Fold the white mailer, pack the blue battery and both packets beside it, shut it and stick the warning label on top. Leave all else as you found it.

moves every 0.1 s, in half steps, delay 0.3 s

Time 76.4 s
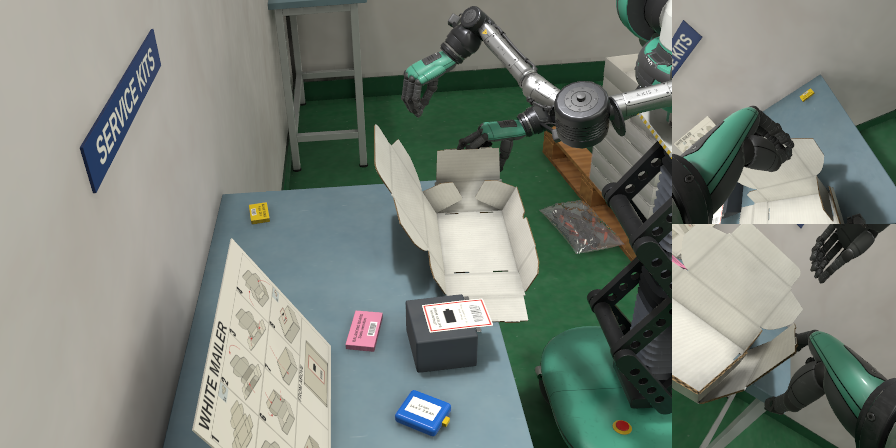C534 R568726641452588496413452492080t515499624i524594626m506594625r490540566l478539559e687711685 L531680634486599498598514515000t514458623i522449626m504450625r487449622l472447609e600657564

Lt501497500i499503499
R500500500i501500500
L507508490500512500500t501500501i499499500m500497500r500497501l500497501
L515520473497530500500t501514502i501486502m500486501r499486502l498486503
L521528460496544499500t501529501i501472501m499469501r499470501l499472502
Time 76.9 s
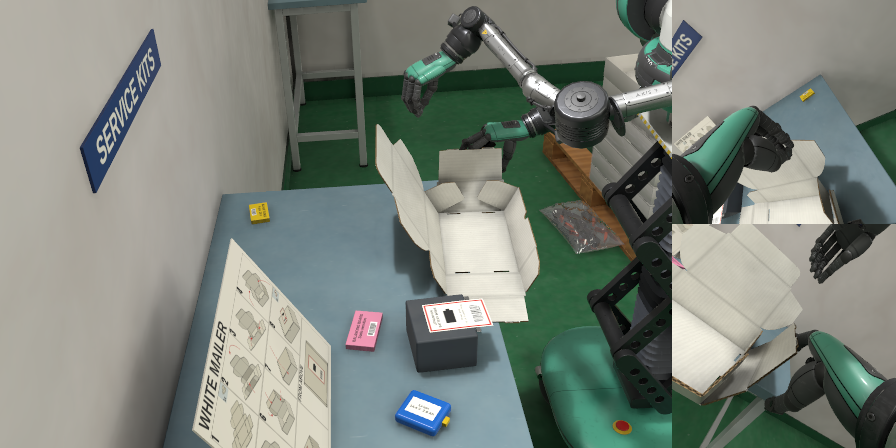C534 R569726640452588497413452494080t515499624i523594626m506594625r490540566l478539559e687711684 L531680634486599498598514515000t514458624i521449626m504450625r487449622l472447609e600657564

L522530455494548497500t501532500i500472500m500468500r500468499l500475501
L522530455494548497500i499479498r501478498l501482499
L523532458497548497500t500511499i499488498l502489497e527512421
L521532460497548497500
L521530457494548497500m500499500l501495498
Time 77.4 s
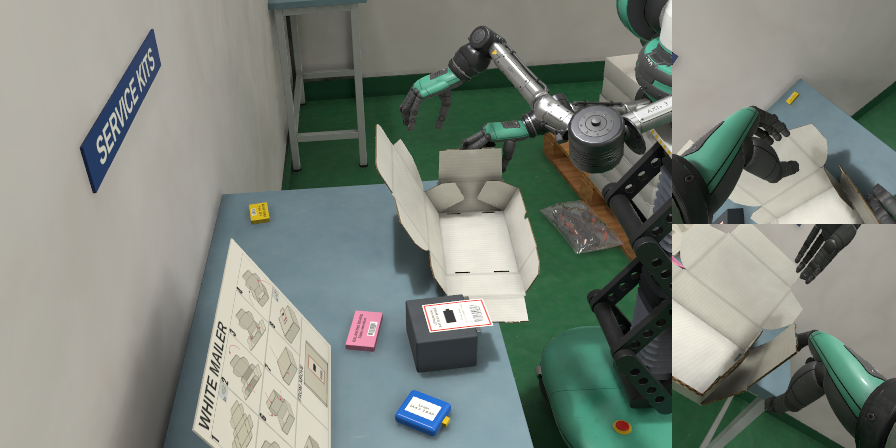C534 R569726640452588497413452494080t515499624i524594626m506594625r490540566l478539559e687711684 L535686626486599498598513482051t515486625i522422627m504419626r487419623l471420612e603663550

L521532457494548497500
L521532457497548497500
L521532457497548497500
L521530457494548497500l499495499
L521530457494548497500
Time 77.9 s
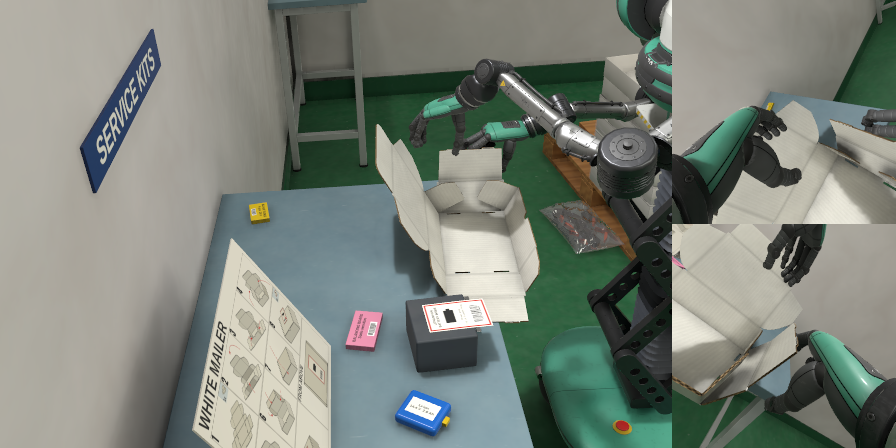C534 R569726640452588497413452494080t515499624i524594626m506594625r490540566l478539559e687711684 L542695613488599500578509437064t515493624i521413625m504414625r488413622l473414610e612666528

L521532457494548497500l499497499
L521532457494548497500l500501500
L521532457494550497500
L521534457497548497500
L520538458497544497500
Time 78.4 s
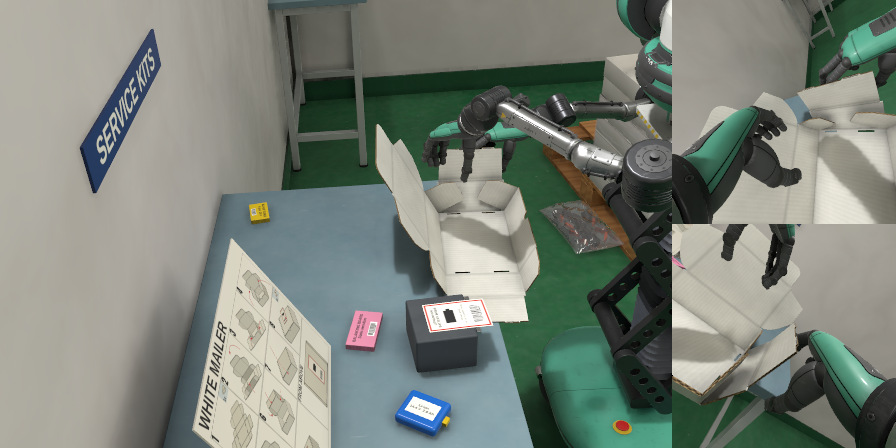C534 R569726640452588497413452494080t515499624i524594626m506594625r490540566l478539559e687711684 L547704602490599499543504410064t515493624i521413625m504414626r488413622l472410609e619666519

L515548457496534499500
L508566456496522499500
L503578459499510499500
L500582467500504500500e513518498
L501578479
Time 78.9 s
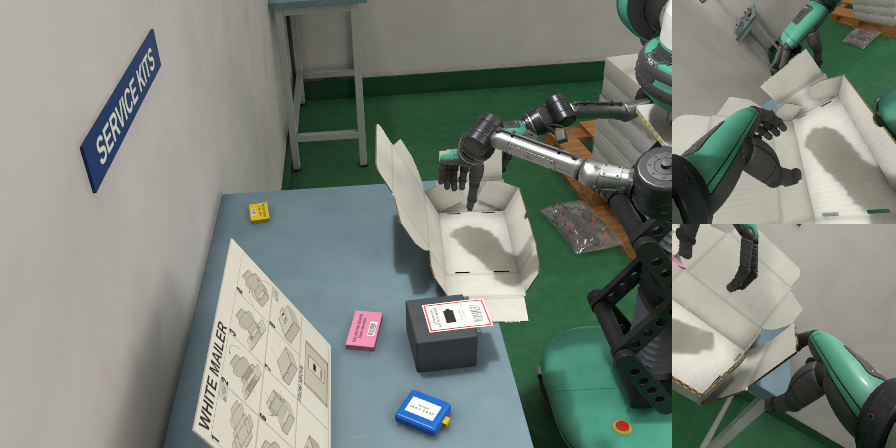C534 R569726640452588497413452494080t515499624i524594626m506594625r490540566l478539559e687711684 L552716590491600499510500401064t515493624i521413625m504414625r488413622l472411609e623669517

L501572490
L500564497
L500552500
L500540500
L500532500
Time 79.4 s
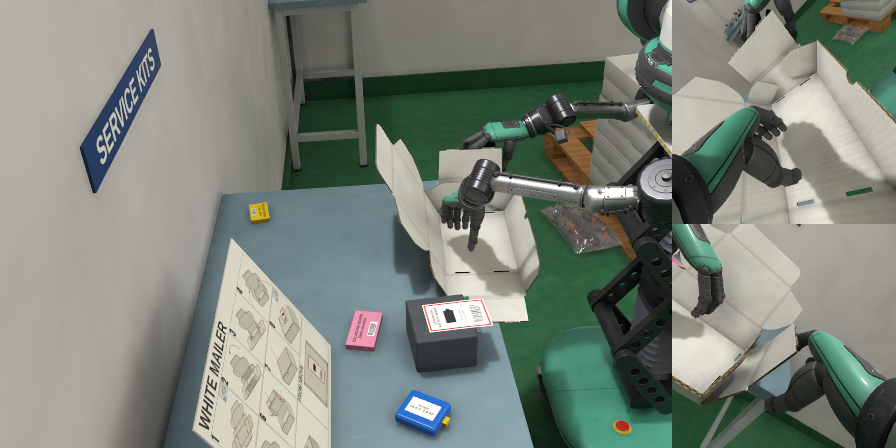C534 R569726640452588497413452494080t515499624i524594626m506594625r490540566l478539559e687711684 L552737585491600500508500400064t515493624i521413625m504414625r488413622l472411609e625675519

L500522500
hold
Lt500498500i500499501
Li500499501
Lt500497501
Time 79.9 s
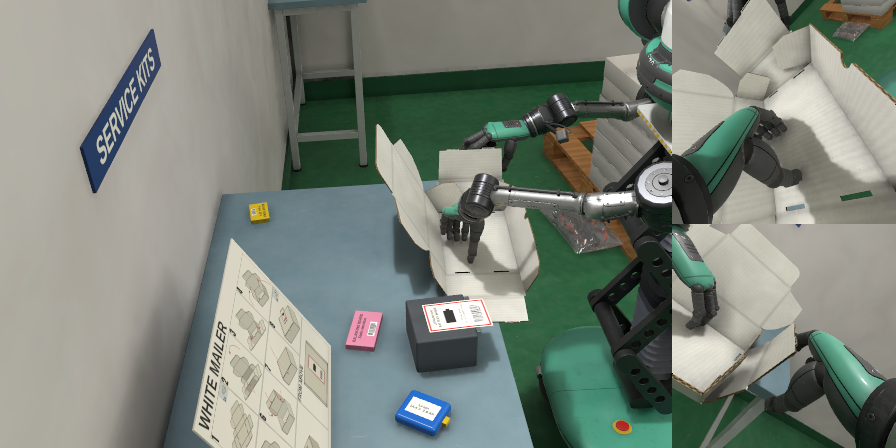C534 R570726640452587497413451494080t515499624i524594626m506594625r490540566l478539559e687711684 L552741586490600500508501400065t515494624i521414625m504414625r488413622l472411609e625677520

R500500500497500500500e497500509 L500522500
R501502501493500496500e498500517 L499522504t499496501
R502504507488502495500e499498518 L495524512t499496500
R499504516488502495500 L489524520t499498500
R498504523488502495500 L486524530t500493500i499498500m500501499
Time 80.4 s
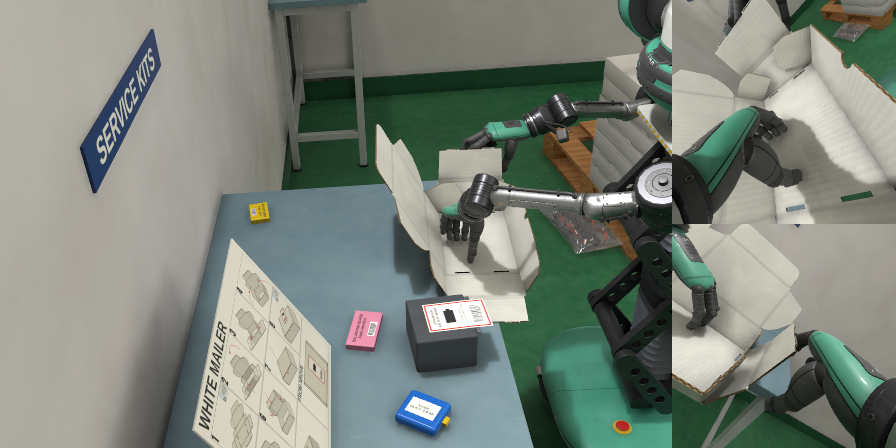C534 R570726640452588494412452495080t515499624i524594626m506594625r490540566l478539559e687711686 L551741586491600500508501400066t515496625i521416625m504414626r488413622l472411609e625677521

R493504529488502495500 L483524539t500487500i499499500m500503499
R490502534488502495500 L482522543t501488500
R489502539488502495500 L481522547t501490500i500494501m500500501
R490502540487502493500 L481522550499498499500t501492500i500491501
R490504540487502493500 L482522552
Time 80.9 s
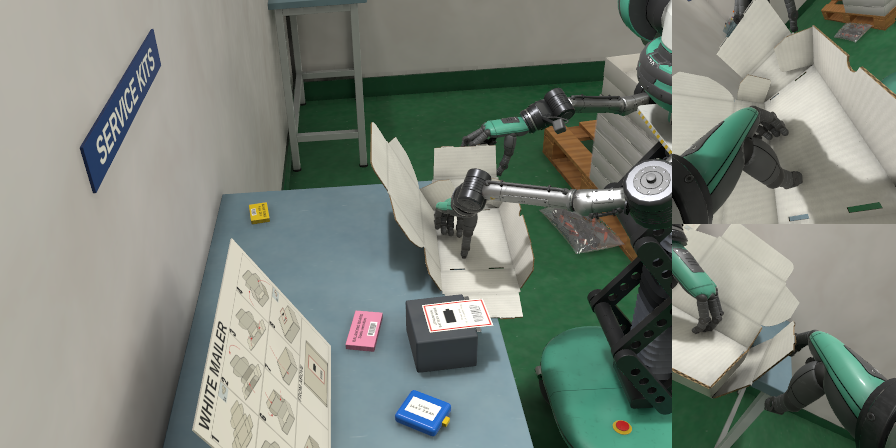C534 R570727646456589486410456502080t515499624i524594626m506594625r490540566l478539559e687709692 L548741593491600500508501400061t514496624i521425624m504416625r488413622l472411609e620678527

R489504539488502495500 L482522549t501495500e477502542
R490504537488502495500 L482522546t501496500i500489501m500498500
R493504531488500495500 L483522542
R495504526488500495500 L487522537t500497500
R499504518488502495500 L491522530m500498500
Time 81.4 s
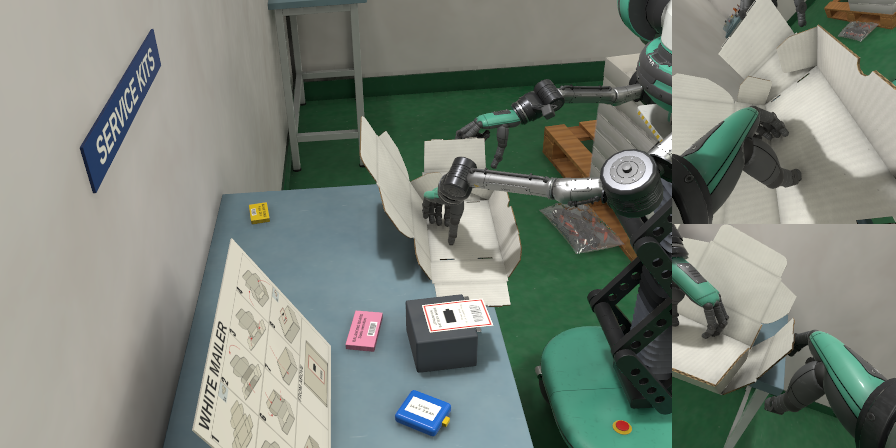C534 R569727656460589477408461509080t515499624i524594626m506594625r490540566l478539559e687707700 L543741606491600500509500400059t515494624i521425624m504417625r488413622l472411609e614678537

R503504511488504495500 L495522520
R503504506491502495500 L496522510
hold
R497500500499500499500
hold
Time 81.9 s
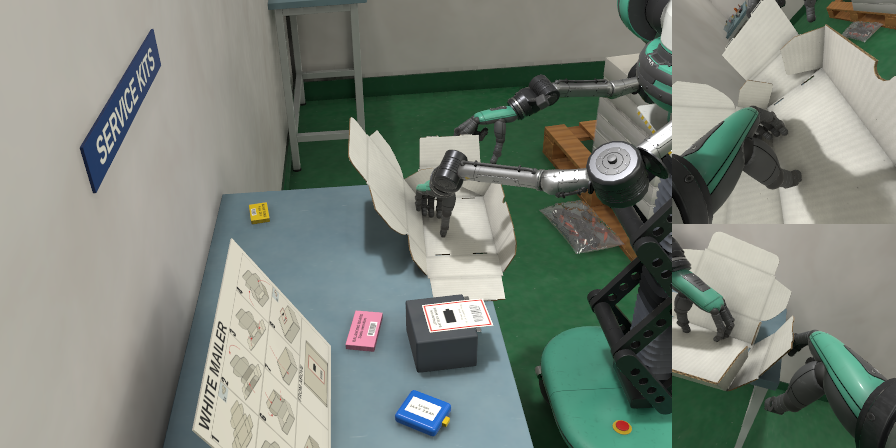C534 R570728660464588468407466514080t515499624i524594626m506594625r490540566l478539559e688705704 L540741612491600500509501400062t514495624i521422624m504414625r488413622l473411609e612678543

hold
R496502502
hold
R493504502 Li500492501
R492506503
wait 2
R497502497
